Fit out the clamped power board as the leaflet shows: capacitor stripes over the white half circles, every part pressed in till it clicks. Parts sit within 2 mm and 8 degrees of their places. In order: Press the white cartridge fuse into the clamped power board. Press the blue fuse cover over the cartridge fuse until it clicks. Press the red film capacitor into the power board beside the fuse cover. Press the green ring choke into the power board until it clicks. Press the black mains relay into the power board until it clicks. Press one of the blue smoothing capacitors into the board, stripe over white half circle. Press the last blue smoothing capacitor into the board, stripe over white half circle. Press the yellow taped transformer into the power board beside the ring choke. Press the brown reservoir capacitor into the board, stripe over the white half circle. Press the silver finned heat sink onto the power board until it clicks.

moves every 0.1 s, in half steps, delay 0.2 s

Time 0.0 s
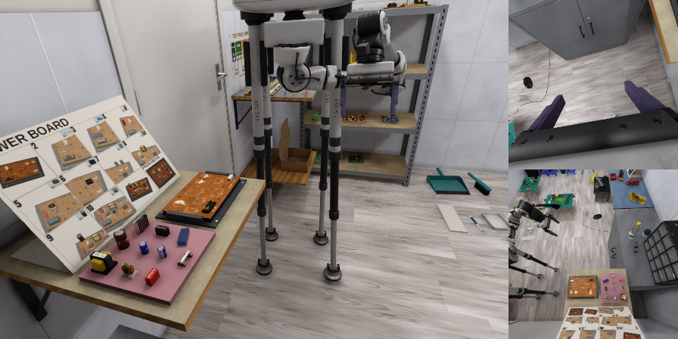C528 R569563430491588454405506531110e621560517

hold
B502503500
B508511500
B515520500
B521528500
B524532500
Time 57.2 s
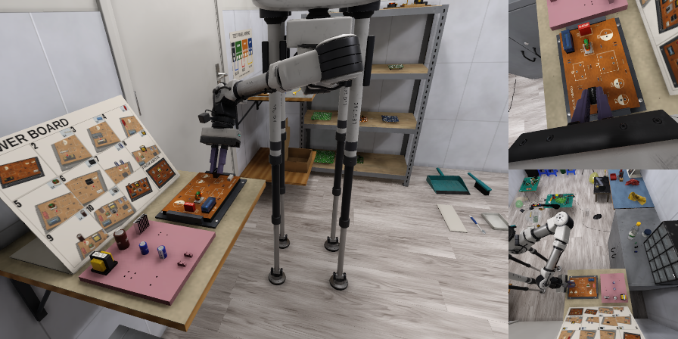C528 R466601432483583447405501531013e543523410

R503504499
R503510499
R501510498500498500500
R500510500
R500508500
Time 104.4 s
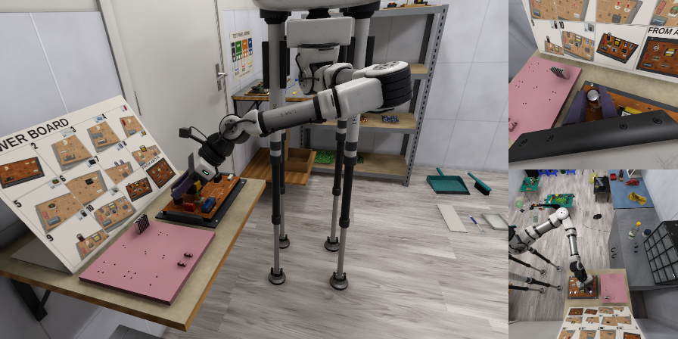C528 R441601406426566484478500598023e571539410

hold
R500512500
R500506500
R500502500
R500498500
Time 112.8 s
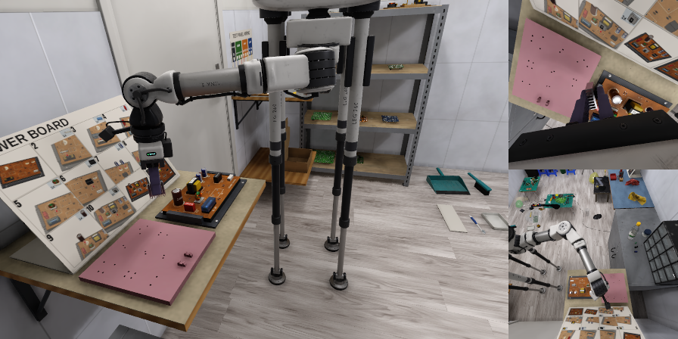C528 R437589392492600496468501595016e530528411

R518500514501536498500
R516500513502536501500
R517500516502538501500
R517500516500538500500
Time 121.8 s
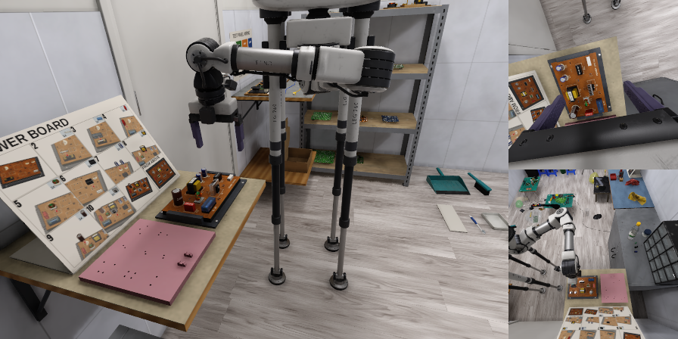C528 R472577423504600508595499469110e559529409

hold
hold
hold
hold
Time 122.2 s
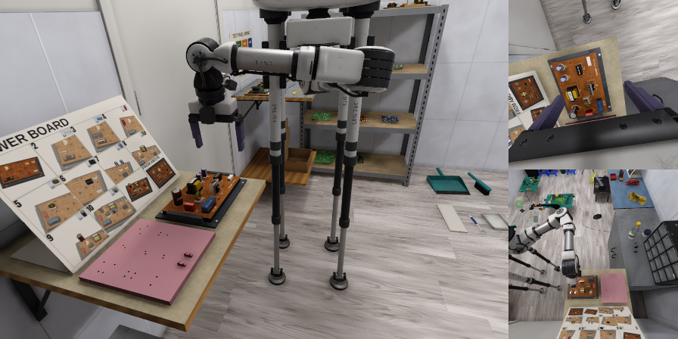C528 R472577423504600508595499469110e559529409

hold
hold
hold
hold
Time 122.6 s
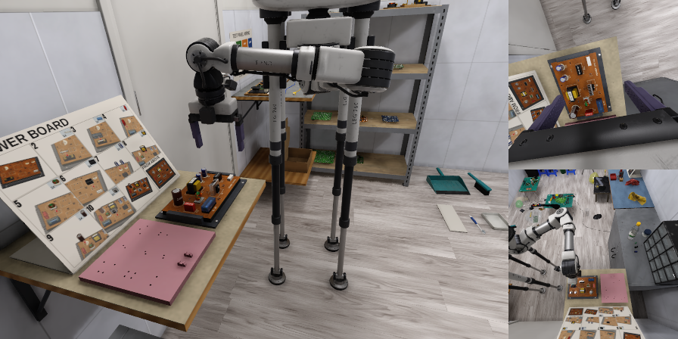C528 R472577423504600508595499469110e559529409

done
